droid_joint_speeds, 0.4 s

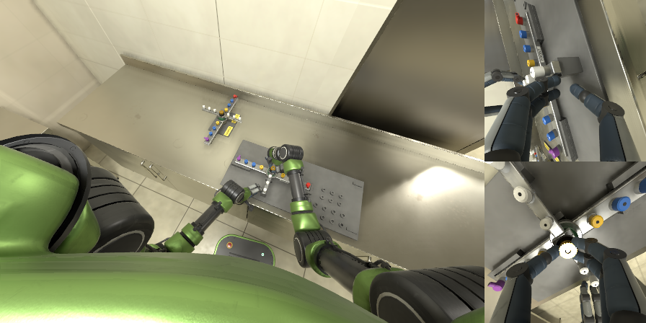R joints -18 9 87 21 -64 143, 540 -38 100, -2 -4 -100, -63 -77 4, 15, tips 0 -15 145, 12 18 146, -12 17 146. L joints -26 -18 103 4 -73 -19, 405 16 65, 56 -55 -62, -44 43 -79, 14, tips 0 16 145, 12 -15 146, -12 -14 146. Torso joints 824. Base. Camera 97 16 941, 46 12 -88, 24 -97 0

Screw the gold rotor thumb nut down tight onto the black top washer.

[-0.03, -0.02, 0.03, -0.19, 0.09, 0.36, 1.00, 0.000, 0.000, 0.000, 0.000, 0.000, 0.000, 0.000, 0.000, 0.000, 0.00, 0.00, 0.00, 0.00, 0.00, 0.00, 0.88, 0.000, 0.000, 0.000, 0.000, 0.002, 0.002, 0.000, 0.000, 0.000, 0.000, 0.000, 0.000, 0.000]
